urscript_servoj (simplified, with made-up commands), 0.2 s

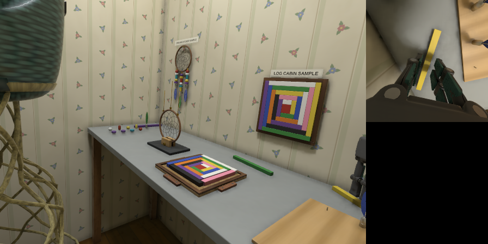R joints 94 51 45 70 -69 -51 -44, 807 -568 47, 1 1 -100, -82 57 0, 30. Torso joints 778. Camera 105 -618 289, 63 75 -18, 77 -63 8
servoj([1.6419, 0.8876, 0.7786, 1.2188, -1.2064, -0.8988, -0.7752])
rq_move(188)
set_torso([0.778])

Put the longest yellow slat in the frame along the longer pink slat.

servoj([1.6409, 0.8868, 0.7774, 1.2184, -1.2086, -0.8956, -0.7740])
